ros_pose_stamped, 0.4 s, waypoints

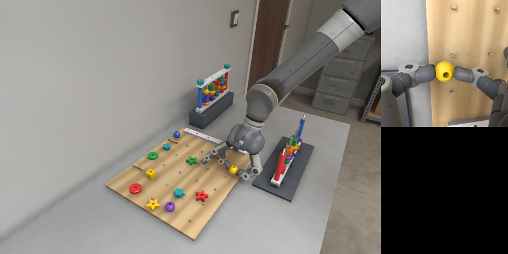R 634 -94 35, 18 18 -97, 98 -16 15, 23, tips 0 -24 157, 30 97 176, 0 23 160, -30 98 175. Base. Camera 469 536 595, 40 -76 -52, -88 -47 1
pose: {position: {x: 0.6338, y: -0.0942, z: 0.0353}, orientation: {x: -0.750, y: -0.649, z: -0.127, w: 0.008}}
gripper: {position: 0.0234}
thumb: {thumb_x: 0.0000, thumb_y: -0.0240, thumb_z: 0.1574}
index: {index_x: 0.0303, index_y: 0.0975, index_z: 0.1755}
middle: {middle_x: 0.0000, middle_y: 0.0228, middle_z: 0.1595}
ring: {ring_x: -0.0303, ring_y: 0.0978, ring_z: 0.1746}
base: {forward: 0.0000, left: 0.0000, turn_left: 0.000}

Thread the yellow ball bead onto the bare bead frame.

pose: {position: {x: 0.6167, y: -0.1259, z: 0.1053}, orientation: {x: -0.754, y: -0.644, z: -0.127, w: 0.009}}
gripper: {position: 0.0097}
thumb: {thumb_x: 0.0000, thumb_y: -0.0190, thumb_z: 0.1549}
index: {index_x: 0.0303, index_y: 0.0965, index_z: 0.1760}
middle: {middle_x: 0.0000, middle_y: 0.0137, middle_z: 0.1562}
ring: {ring_x: -0.0303, ring_y: 0.0941, ring_z: 0.1766}
base: {forward: 0.0000, left: 0.0000, turn_left: -0.001}
